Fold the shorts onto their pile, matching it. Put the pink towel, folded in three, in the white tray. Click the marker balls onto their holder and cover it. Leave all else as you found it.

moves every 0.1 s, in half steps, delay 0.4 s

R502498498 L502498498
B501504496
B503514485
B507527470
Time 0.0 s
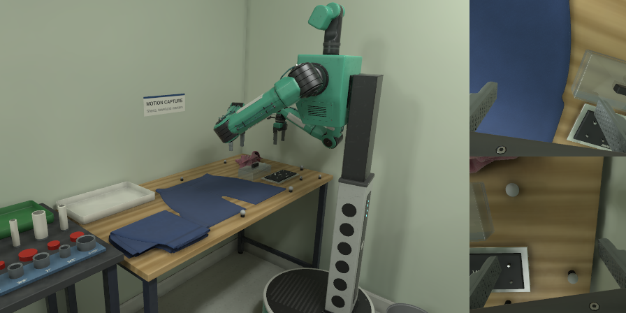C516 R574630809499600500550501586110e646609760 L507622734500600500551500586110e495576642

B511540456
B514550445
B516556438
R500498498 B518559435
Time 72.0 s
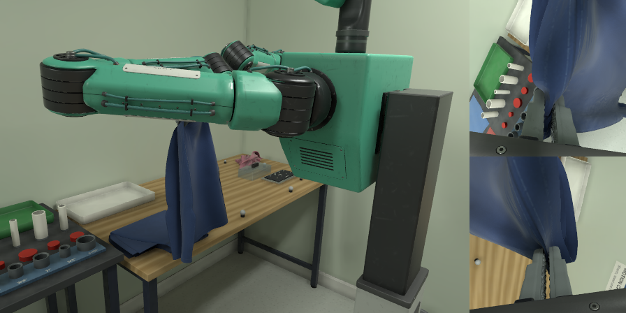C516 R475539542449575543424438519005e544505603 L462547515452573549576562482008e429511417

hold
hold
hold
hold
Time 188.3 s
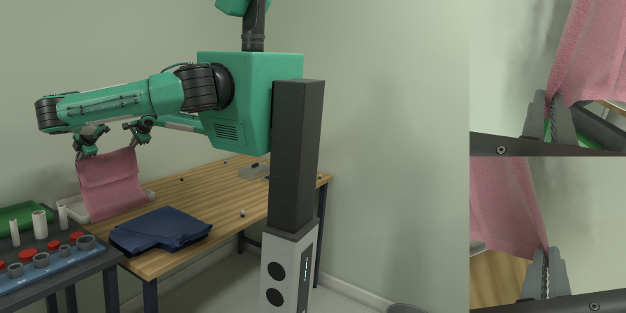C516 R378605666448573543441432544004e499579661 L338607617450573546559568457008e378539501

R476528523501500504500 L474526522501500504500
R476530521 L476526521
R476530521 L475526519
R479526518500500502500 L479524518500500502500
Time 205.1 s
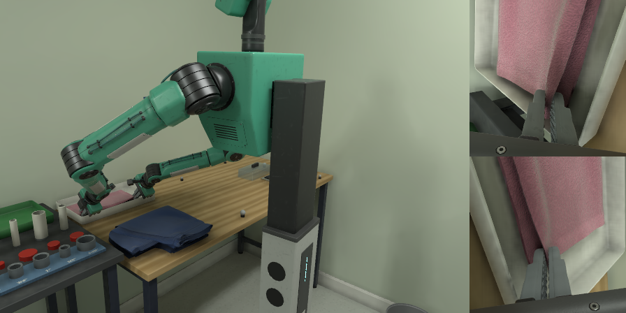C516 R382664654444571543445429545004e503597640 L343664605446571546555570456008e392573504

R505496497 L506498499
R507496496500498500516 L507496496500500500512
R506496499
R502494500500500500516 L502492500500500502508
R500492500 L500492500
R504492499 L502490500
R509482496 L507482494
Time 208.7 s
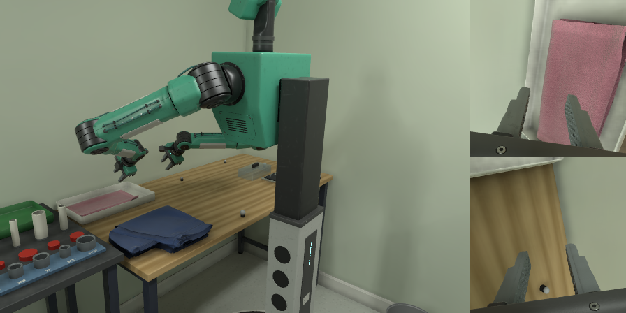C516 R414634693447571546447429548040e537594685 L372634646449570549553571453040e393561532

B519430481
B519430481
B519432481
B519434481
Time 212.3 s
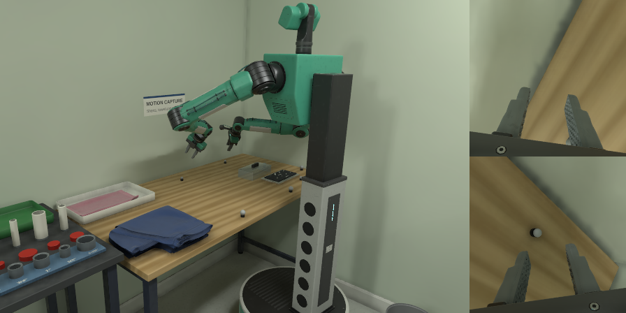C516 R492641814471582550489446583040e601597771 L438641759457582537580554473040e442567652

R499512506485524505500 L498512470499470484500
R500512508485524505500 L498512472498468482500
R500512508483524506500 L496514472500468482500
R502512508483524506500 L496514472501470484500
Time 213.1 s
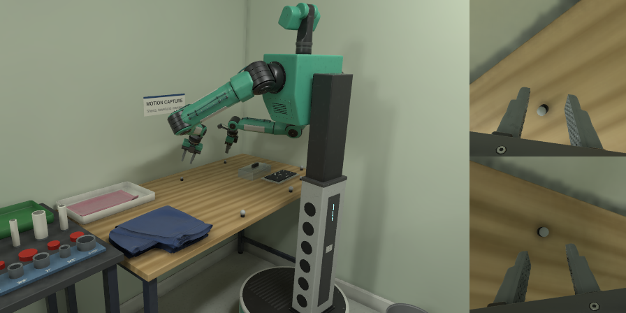C516 R491647817481591537525468591040e591597767 L435648747467593519594530515040e443571647

R499512506483526506500 L497512474501470484500
R499512506483524506500 L496512472501470484500e502504491
R499510506485524505500 L499512474501470484500e501502494
R500510508487522505500 L500510478501472484500
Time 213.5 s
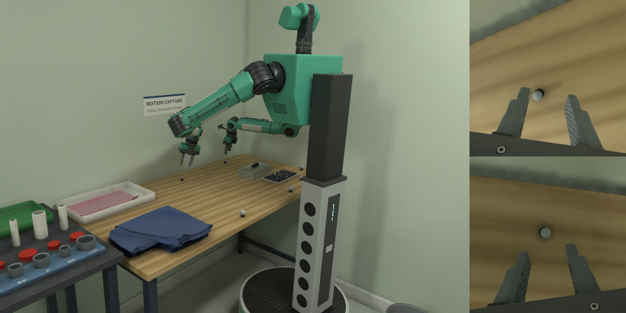C516 R490651819484594529542480589040e586595766 L434651741476596512591518536040e444573644

R501510506489518504500 L500510480499476486500
R501504504491514504500 L501506484498482490500
R500502502494510501500 L502502487499488494500
R502500502496506501500 L503500493501494496500
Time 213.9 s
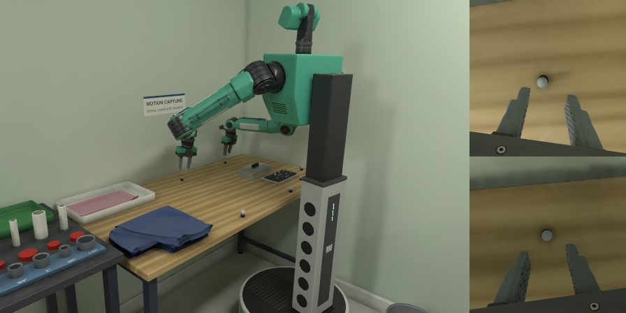C516 R489654821485597520558492581040e581593766 L433654736486599508582507556040e444573641

L502498498
hold
hold
hold
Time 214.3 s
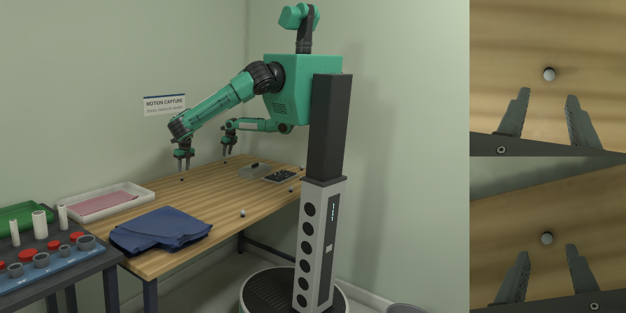C516 R489656822485598514567499574040e578591766 L433656732493600506574501567040e445575639

hold
L502498502
R504498499 L503498504
hold
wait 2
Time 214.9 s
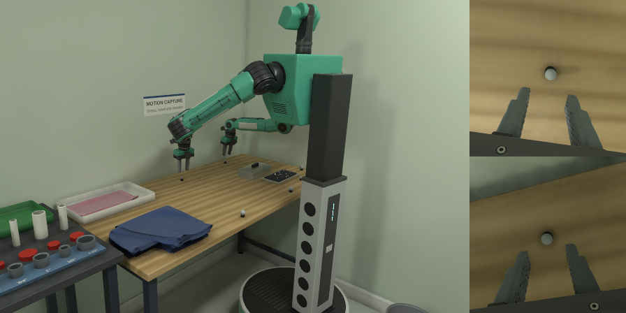C516 R489656822485598514567500574040e578590766 L433657732494600507573500568040e445575639

R502502502 L500502502
R500506502 L499508504
R496512503 L496514509
R495518505500498500497 L496520511498500502497
R497522505 L496522509
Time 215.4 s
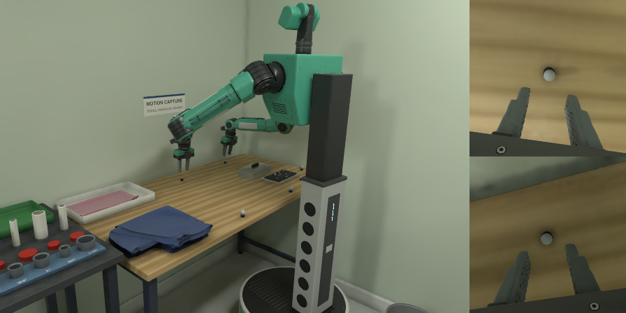C516 R489656822485598514567500574040e578591766 L433657732494600507573500568040e445575639

R498522502 L497524507
R500524500 L500526502
R502524500500500502496 L502528500500500500496
R504524497 L502526500
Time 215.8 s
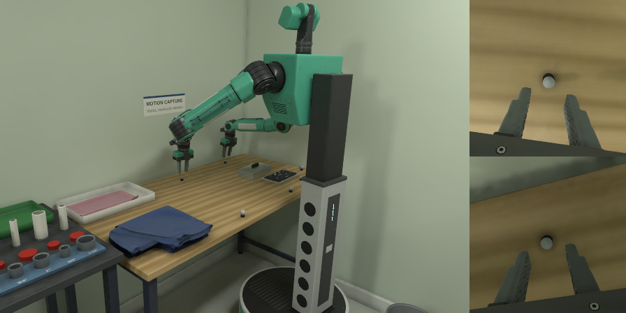C516 R488659823485598514567500574037e575589766 L431660734494600506573500568037e446576642

R504522497 L504522499
R504514499 L504516499
R504510499 L502510500
hold
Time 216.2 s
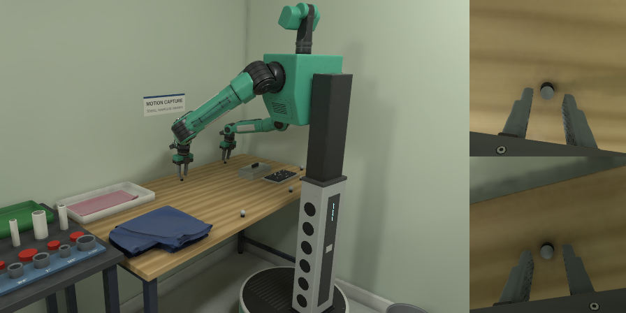C516 R487665823485598514567500575033e572587766 L431666735494600506573501568033e448578645

R504498497
hold
hold
hold
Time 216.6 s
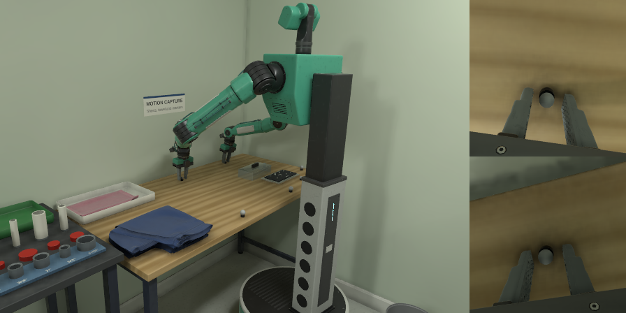C516 R487669823484598514567500575033e570585766 L431670735494600506573501568033e450580646

hold
R504498499500500500491 L502498500500500500491
hold
hold
hold
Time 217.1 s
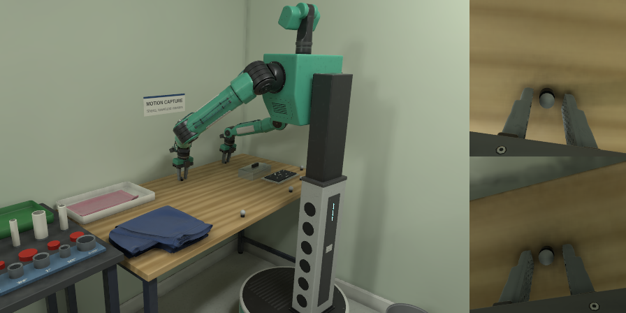C516 R487669823484598514567500575033e570585766 L431670735494600506573501568033e450580646

R504496497500500500493 L502496500500500502493
hold
L504498497
R504496499
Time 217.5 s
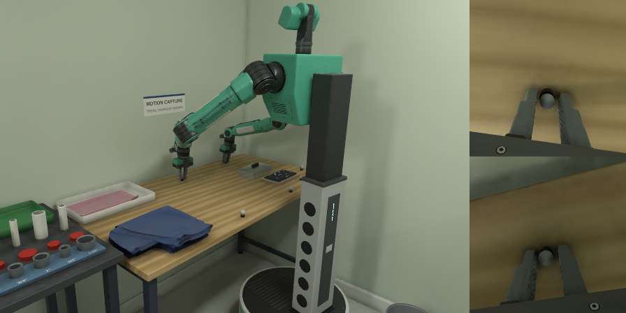C516 R487669823484598514567500575024e570585766 L431671735494600506573501568024e450580646

hold
L502498500
hold
hold
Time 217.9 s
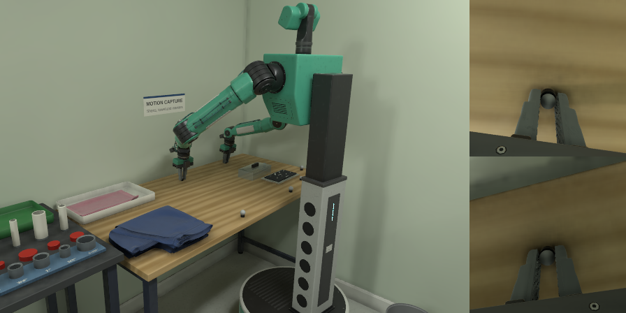C516 R487669823485598514567500575017e570585766 L431670735493600506573501568017e450580646

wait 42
R504496497500500500493 L502498500500500500493
hold
R504496499500500502493 L502498500500500500493
L502498500500500500504
R506498499500500500490 L502498500500500500490
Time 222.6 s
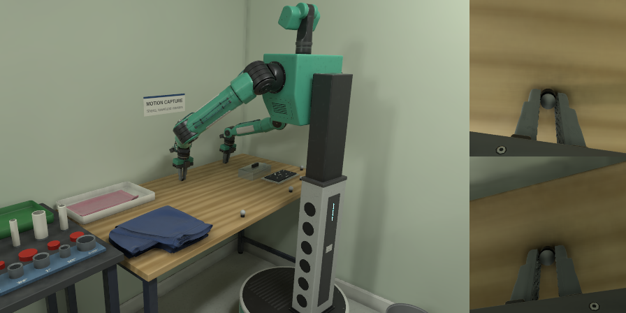C516 R487669823485598514567500575017e570585766 L431671735493600506573501568017e450580646

R504498497
hold
hold
hold
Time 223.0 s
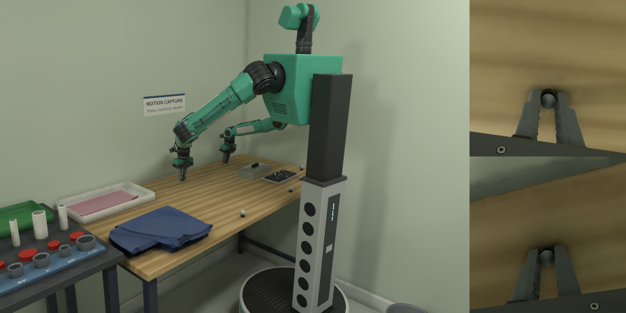C516 R487669823484598514567500575016e570585766 L431671735493600506573501568016e450580646

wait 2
R507478496500502500500 L507480496
R513458493500504500500 L511464496500502500500
R524448489500504500500 L517454494500504500500
R536448485500504500500 L527454492500504500500
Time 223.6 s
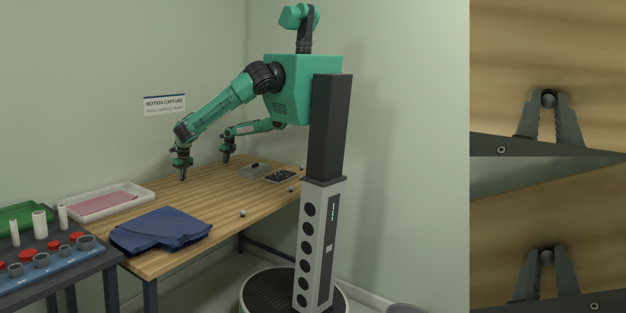C516 R487669823484598514567500575016e570585766 L431671735494600506573501568016e450580646

R556452483500506500500 L533458491500504500500
R574458483500508500500 L539464492500506500500e490488490
R590464482500506500500 L541470492500506500500
R600470480500506500500e595538493 L545474491500504500500
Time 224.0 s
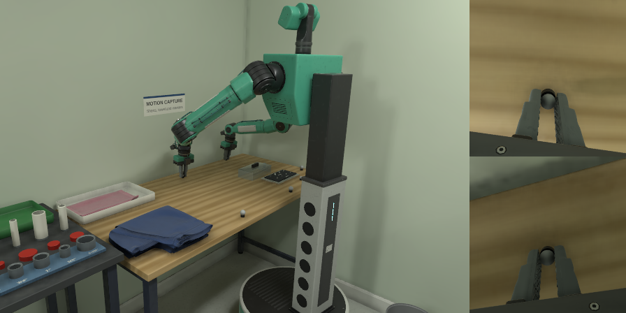C516 R489662822485598514568500573016e576590765 L433665734494600506574501567016e448578643

R603478475500506500500 L547480490500504498500
R600484471500506498500 L545484491500506500500
R594492469498506498500 L543488491500506500500
R589496466498506498500 L543490491500506500500
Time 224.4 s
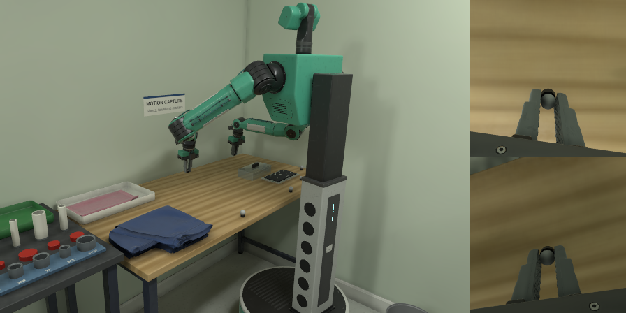C516 R504653819485598515572500570016e594600763 L440657733493600507577501564016e445576639

R589498464500506500500 L543492491498506500500
R588498462500506500500 L543492491498506500500
R588498460500506500500 L545492493
R587498458500506500500 L545494491500504500500
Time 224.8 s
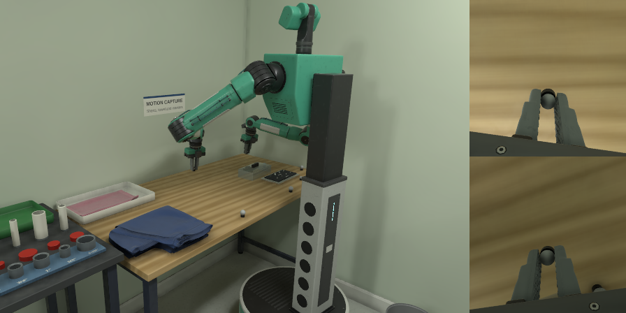C516 R524650813486598516575500566016e614607759 L449654731494600507579501561016e445576636

R587498456500506498500 L545496491500506498500
R585498454500506498500 L545496491500506500500
R582498451500506500500 L545496493500506500500
R579500449500506500500 L547496490500506500500
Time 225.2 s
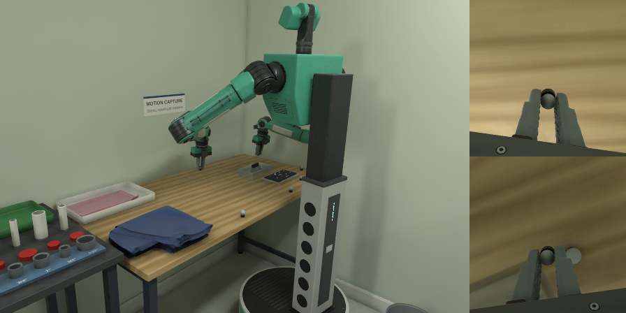C516 R543649806486598517578500563016e632611752 L458652729494600506581501558016e446577635

R577502448500506500500 L547496490500506500500e503504504
R575504446500506498500 L547498490500506500500
R572512444 L547498490500506500500
R568520445500502500500 L549500488500506500500
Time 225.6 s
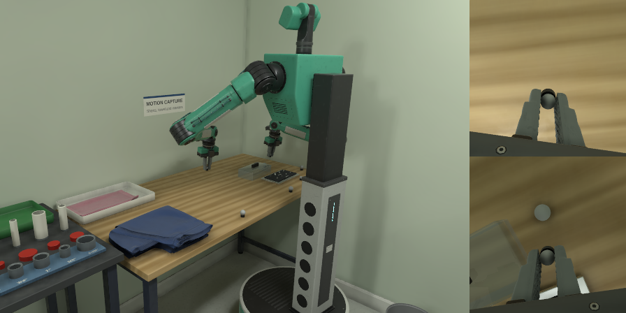C516 R561649796487598517581500559016e650611742 L468652728494600507584501555016e447579635

R563524448500504500500 L545500489500506500500
R554524454 L539498492500506500500
R540520465 L529498494500504500500
R528514476 L522500496
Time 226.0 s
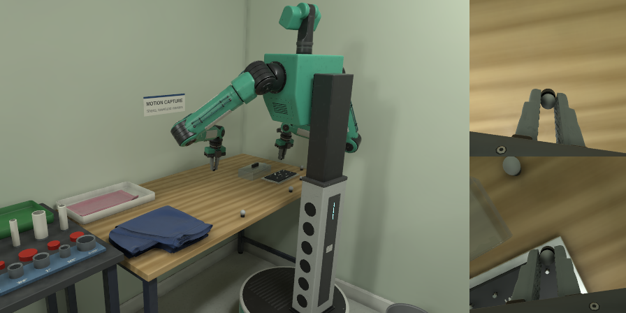C516 R577651785488598518583500556016e666607732 L478651726495600507586501551016e449580635

R516506487 L512500498500502498500
R505500495500502500500
hold
R500498498
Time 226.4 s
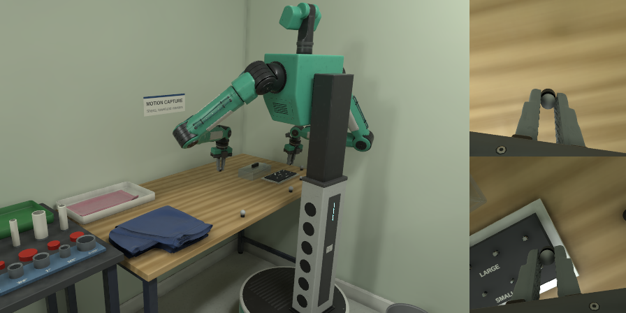C516 R589656776489598518584500554016e677602722 L486651724495600507588501547016e450582636

hold
hold
R500500498 L499500496
R499500496
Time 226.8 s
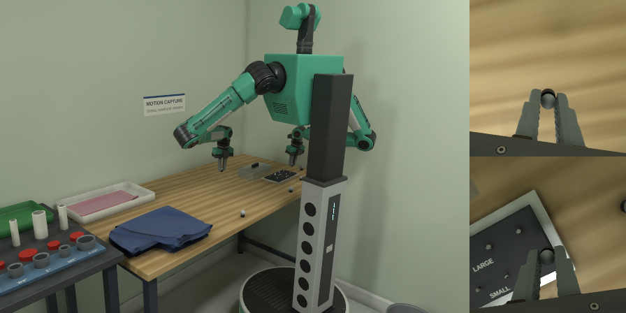C516 R591657774489598518585500553016e679602720 L487651724496600507588501547016e451583636

hold
L502498498
hold
hold
R499500494
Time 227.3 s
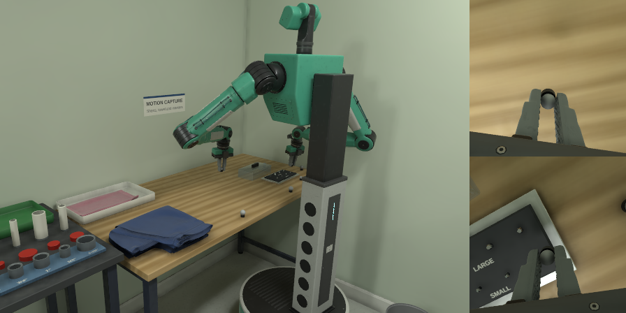C516 R590657774489598518584500554016e679602720 L487652724496600507588501547016e450583636

R498504490
R497506484
R496508480
R496508478498498500500
R496506480
R497504484
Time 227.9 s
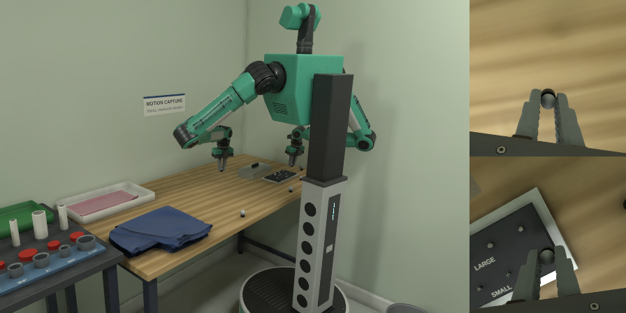C516 R590657773489598518584500554016e679602719 L487651724496600507588501547016e450583636

R498504490
R501502494
hold
hold
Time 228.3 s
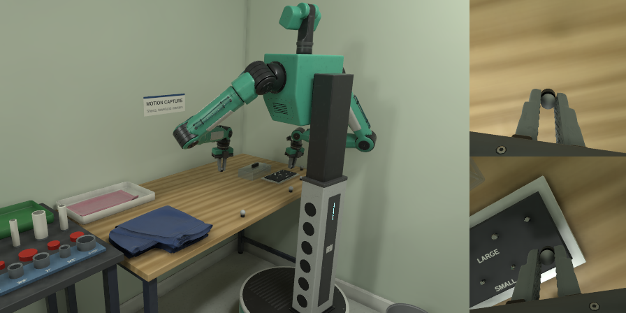C516 R589659769489598517584500554016e678602717 L487651724496600507588501547016e450583636

hold
R500500498
R500506498
R500510498
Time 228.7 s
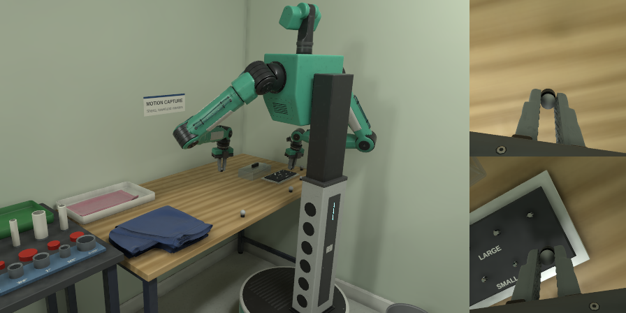C516 R589660768489598517584500554016e678602716 L487651724496600507588501547016e450583636

R502510498
R502510498
R502510498
R500508500
R500506500
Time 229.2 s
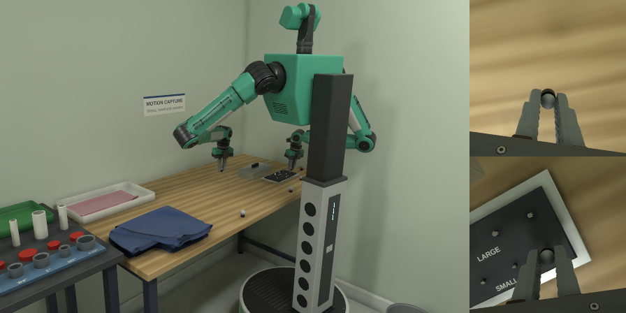C516 R589662768489598517584500554016e678602716 L487651724496600507588501547016e451583636

R502504500
R502504498
R502504498
R502504498
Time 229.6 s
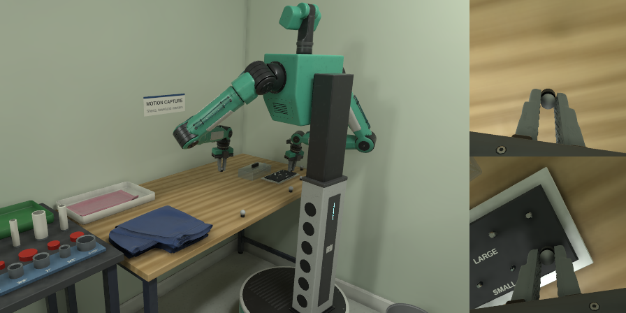C516 R589664768489598517584500554016e678603716 L487651724496600507588501547016e450583636

hold
hold
hold
R502502498
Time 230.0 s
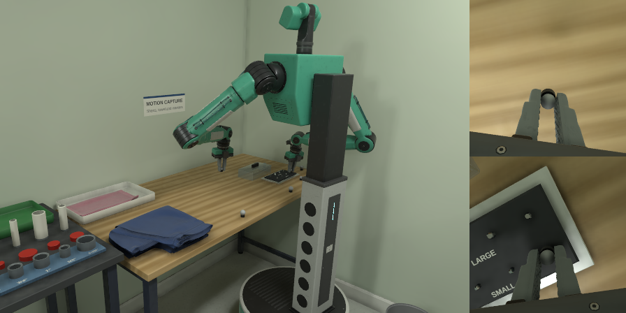C516 R589665768489598517584500554016e678603715 L487651724496600507588501547016e450583636

R502506498
R502510498
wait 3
R502512498
R502510498
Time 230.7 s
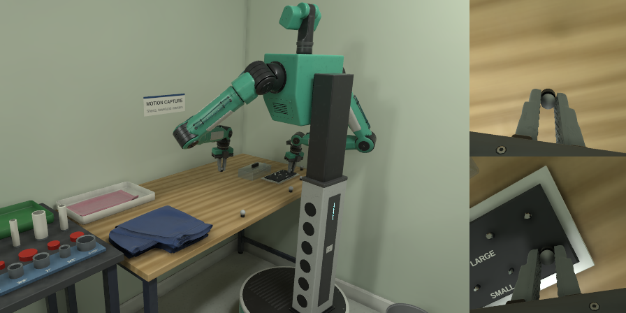C516 R589665768488598517584500554016e678603715 L487651724496600507588501547016e450583636

hold
R502508498
hold
R502510498
hold
